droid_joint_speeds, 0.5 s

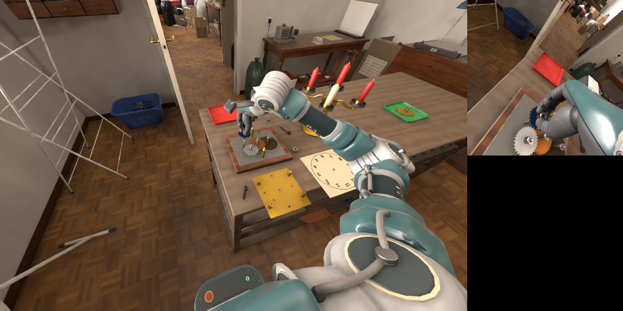R joints 54 59 -41 119 -125 88 -135, 530 -219 969, 0 1 -100, 100 1 0, 7, tips 16 34 124, 24 54 125, 6 57 126, -10 43 56, -22 42 51. Torso joints 637. Base. Head -20 50. Camera 125 -31 1354, 60 -22 -77, -34 -94 0

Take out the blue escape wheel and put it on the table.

[0.27, -0.45, -0.18, -0.54, -0.24, 0.06, -0.08, 1.00, 0.000, 0.000, 0.000, 0.000, 0.000, 0.000, 0.000, 0.000, 0.000, 0.000, 0.000, 0.000, 0.000, 0.000, 0.000, -0.001, 0.000, 0.000, 0.000, 0.00, 0.00]
